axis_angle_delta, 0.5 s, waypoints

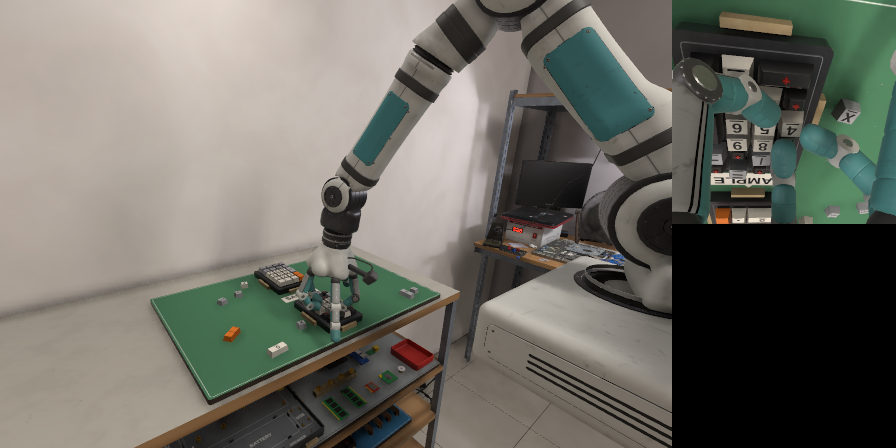R 507 196 38, 8 8 -99, 68 72 12, 21, tips 0 -18 131, 108 -35 134, 11 15 132, -11 15 132, -112 -36 129. Base. Camera -27 583 415, 76 -58 -27, -60 -80 4

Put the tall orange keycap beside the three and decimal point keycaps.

position: 1.7 5.9 1.4; rotation: -0.44 0.59 -0.68 2.9; gripper: 2.3; thumb: 0.0 -0.1 0.2; index: 0.3 -0.1 -0.3; middle: 0.0 0.0 0.0; ring: 0.0 0.0 0.0; little: 0.0 0.0 0.0
base: 0.0 0.0 0.0
